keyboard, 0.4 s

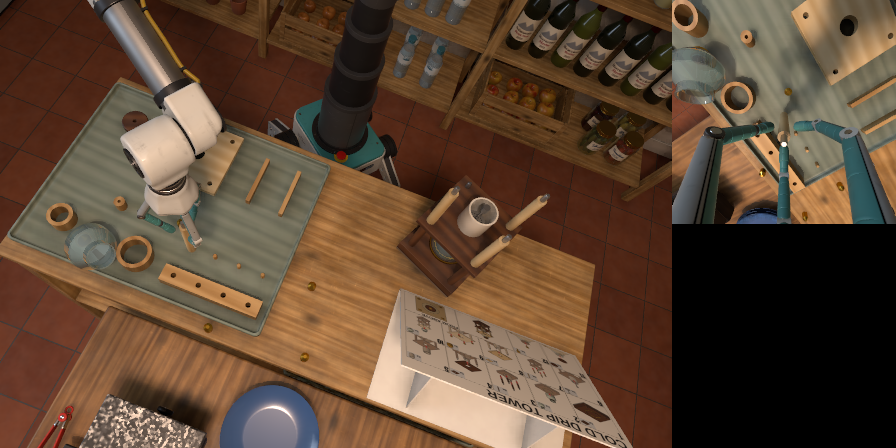R -163 913 362, 0 100 0, 99 0 11, 35, tips 0 -24 200, 21 12 199, -20 12 199. Base. Camera 1037, 13 91 39, 99 -15 0

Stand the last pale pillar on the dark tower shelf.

> x14 thumb 0 11 0 index -10 -5 0 middle 9 -5 0
